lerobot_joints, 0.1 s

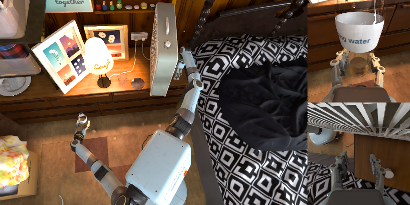R joints 33 75 43 86 -110 -84, 345 -716 627, -5 44 -90, 66 -65 -36, 62. L joints 54 -8 39 64 -49 -95, 731 -25 464, 48 -78 -40, -87 -49 -9, 57. Torso joints 125. Camera 124 183 1942, 16 -41 -90, -83 -55 10
{"right_j1.pos": 33.1, "right_j2.pos": 75.0, "right_j3.pos": 43.1, "right_j4.pos": 85.9, "right_j5.pos": -110.2, "right_j6.pos": -84.2, "right_grip.pos": 59, "left_j1.pos": 53.9, "left_j2.pos": -8.3, "left_j3.pos": 38.8, "left_j4.pos": 64.4, "left_j5.pos": -49.2, "left_j6.pos": -95.1, "left_grip.pos": 55, "t1.pos": 125.4}

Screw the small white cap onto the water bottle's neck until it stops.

{"right_j1.pos": 37.7, "right_j2.pos": 74.8, "right_j3.pos": 41.8, "right_j4.pos": 75.2, "right_j5.pos": -104.6, "right_j6.pos": -88.1, "right_grip.pos": 59, "left_j1.pos": 53.9, "left_j2.pos": -8.3, "left_j3.pos": 38.8, "left_j4.pos": 64.4, "left_j5.pos": -49.2, "left_j6.pos": -95.1, "left_grip.pos": 51, "t1.pos": 125.5}
